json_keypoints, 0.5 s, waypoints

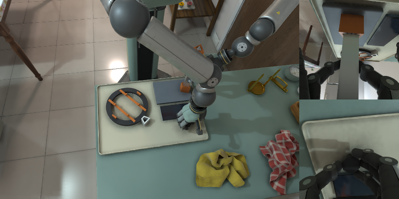R 575 9 32, 0 0 -100, -14 -99 0, 28, tips 0 -20 144, 23 13 145, 0 26 147, -23 14 145. L 402 61 123, -10 -73 -68, 99 -13 -1, 17, tips 0 18 144, 23 -88 140, 0 -16 146, -23 -86 141. Base. Camera 827 -274 806, -46 17 -87, 28 96 4
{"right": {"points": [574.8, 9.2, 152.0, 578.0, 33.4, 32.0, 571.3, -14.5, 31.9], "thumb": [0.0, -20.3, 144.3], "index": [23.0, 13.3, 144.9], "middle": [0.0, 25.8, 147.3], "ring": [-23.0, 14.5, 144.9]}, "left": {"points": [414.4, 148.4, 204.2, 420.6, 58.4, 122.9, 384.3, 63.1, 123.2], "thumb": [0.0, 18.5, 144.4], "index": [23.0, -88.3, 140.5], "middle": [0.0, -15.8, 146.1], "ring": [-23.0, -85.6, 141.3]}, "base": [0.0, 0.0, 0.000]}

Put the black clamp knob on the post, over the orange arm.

{"right": {"points": [567.9, 12.0, 214.5, 569.2, 29.4, 94.6, 566.3, -4.9, 94.5], "thumb": [0.0, -18.3, 143.5], "index": [23.0, 17.1, 145.9], "middle": [0.0, 16.2, 145.4], "ring": [-23.0, 16.9, 145.7]}, "left": {"points": [414.5, 148.4, 204.4, 413.5, 59.4, 123.2, 391.7, 62.3, 123.3], "thumb": [0.0, 7.4, 140.4], "index": [23.0, -89.3, 140.0], "middle": [0.0, 1.2, 139.1], "ring": [-23.0, -78.1, 144.8]}, "base": [-0.1, 0.0, 0.000]}
